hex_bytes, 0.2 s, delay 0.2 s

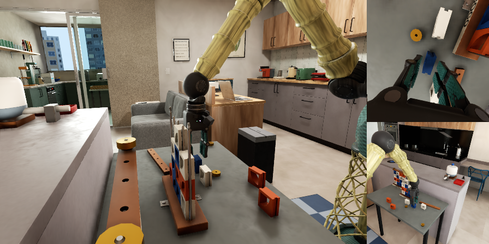R 39 279 682, 0 100 0, -97 0 -23, 38. Base. Camera 350, -1 24 97, 100 3 0

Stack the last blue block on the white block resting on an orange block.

8027FD836800800800E27800800800
